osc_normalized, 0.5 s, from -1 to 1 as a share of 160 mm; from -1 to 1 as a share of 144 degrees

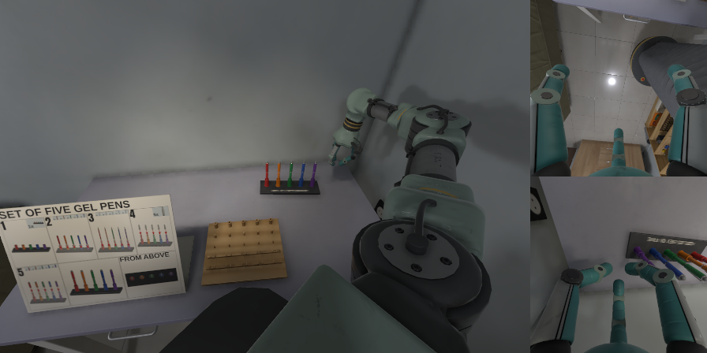R 348 -723 158, 9 7 -99, 92 37 11, 22, tips 0 -19 147, 17 9 146, -16 9 147. L 359 268 370, 0 1 -100, 0 -100 -1, 142, tips 0 82 147, 71 -41 147, -71 -41 147. Base. Head -45 42. Camera 83 -61 668, 52 -52 -67, -71 -71 0

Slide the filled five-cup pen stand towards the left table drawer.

[0.006, 0.012, -0.557, 0.002, -0.012, 0.110, 0.70, 0.000, 0.000, 0.000, 0.000, 0.000, 0.000, 0.000, 0.000, 0.000, 0.000, 0.000, 0.000, 0.000, 0.000, 0.000, -1.00, 0.000, 0.000, 0.000, 0.000, 0.000, 0.000, 0.000, 0.000, 0.000, 0.000, 0.000, 0.000, 0.000, 0.000]
